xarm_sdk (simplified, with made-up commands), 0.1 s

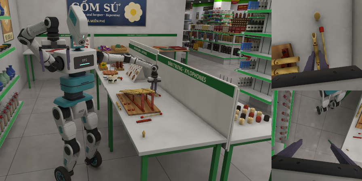R 420 -429 447, 0 0 -100, 50 87 0, 128. L 411 650 15, 0 0 -100, 59 81 0, 17. Base. Camera 1565 -1138 739, -58 75 -31, 79 62 2
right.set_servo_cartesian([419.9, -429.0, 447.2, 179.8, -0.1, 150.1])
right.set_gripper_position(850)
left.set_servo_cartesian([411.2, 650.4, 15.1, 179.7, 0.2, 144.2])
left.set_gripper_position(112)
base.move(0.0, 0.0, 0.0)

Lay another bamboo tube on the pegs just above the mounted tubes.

right.set_servo_cartesian([419.8, -429.0, 447.3, 179.8, -0.1, 150.1])
left.set_servo_cartesian([413.5, 647.2, 40.4, 179.7, 0.2, 144.7])
left.set_gripper_position(0)
